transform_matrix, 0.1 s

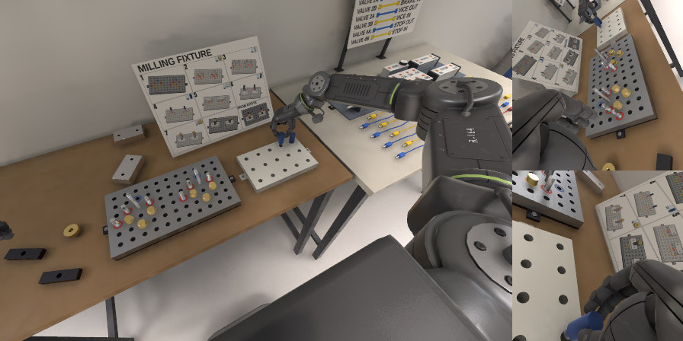R 565 -356 78, 0 0 -100, 60 80 0, 13, tips 13 26 104, 20 52 105, 6 53 105, -8 34 50, -18 33 45. L 429 337 210, 0 0 -100, -42 91 0, 81, tips 13 10 103, 18 -89 104, 3 -90 105, -11 -90 102, -24 -88 86. Base. Camera 121 -34 582, 55 -28 -79, -45 -89 0
right matrix: -0.797 0.604 0.002 0.565 0.604 0.797 -0.002 -0.356 -0.003 -0.001 -1.000 0.078; gripper: 0.013; thumb: 0.013 0.026 0.104; index: 0.020 0.052 0.105; middle: 0.006 0.053 0.105; ring: -0.008 0.034 0.050; little: -0.018 0.033 0.045
left matrix: -0.907 -0.420 0.004 0.429 -0.420 0.907 0.003 0.337 -0.005 0.001 -1.000 0.210; gripper: 0.081; thumb: 0.013 0.010 0.103; index: 0.018 -0.089 0.104; middle: 0.003 -0.090 0.105; ring: -0.011 -0.090 0.102; little: -0.024 -0.088 0.086
base: 0.000 0.000 0.000

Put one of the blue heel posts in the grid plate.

right matrix: -0.817 0.576 0.001 0.564 0.576 0.817 -0.002 -0.309 -0.002 -0.001 -1.000 0.112; gripper: 0.000; thumb: 0.014 0.039 0.100; index: 0.018 0.046 0.103; middle: 0.005 0.046 0.102; ring: -0.008 0.034 0.049; little: -0.017 0.033 0.044
